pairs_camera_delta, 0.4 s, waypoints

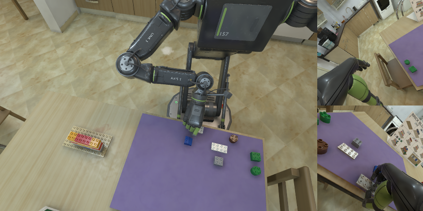R 159 99 794, 0 55 84, -27 81 -53, 18, tips 17 24 106, 17 70 108, 6 44 74, -10 40 66, -22 39 60. L 551 26 491, 0 53 85, 11 -84 53, 96, tips 15 12 123, 21 -106 124, 4 -106 125, -13 -107 122, -28 -104 102. Base. Camera 738, -1 -53 -85

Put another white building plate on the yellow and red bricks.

R: position x=+0 y=+3 z=+5 rotation rx=+0.8 ry=+0.2 rz=-0.1 grip=-12 thumb thumb_x=+0 thumb_y=+8 thumb_z=+0 index index_x=+0 index_y=-6 index_z=-1 middle middle_x=+0 middle_y=+0 middle_z=+0 ring ring_x=+0 ring_y=+0 ring_z=-1 little little_x=+0 little_y=+0 little_z=-1 | L: position x=-1 y=+0 z=+0 rotation rx=-0.1 ry=+0.3 rz=-0.2 | base forward=+0 left=+1 turn_left=+0.0
